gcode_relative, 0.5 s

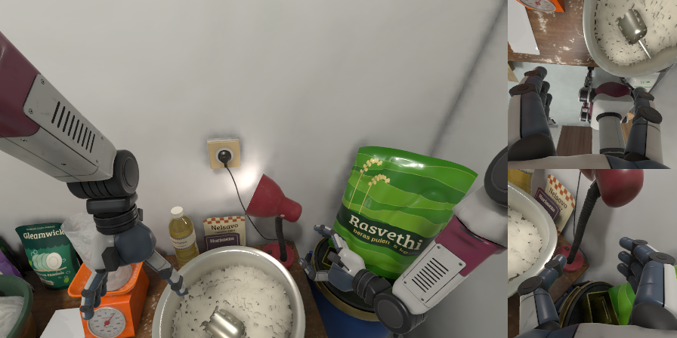R 710 -236 196, 88 38 -27, 47 -64 61, 81, tips 0 -50 145, 23 48 147, 0 48 147, -23 48 147. L 572 165 312, -24 0 -97, 0 -100 0, 126, tips 0 76 145, 23 -74 147, 0 -74 147, -23 -74 147. Camera 319 -12 729, 83 -12 -54, -14 -99 0

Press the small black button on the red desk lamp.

T1 G91 G1 X27.5 Y-4.0 Z-23.7 A-0.6 B0.7 C1.4 S80.9
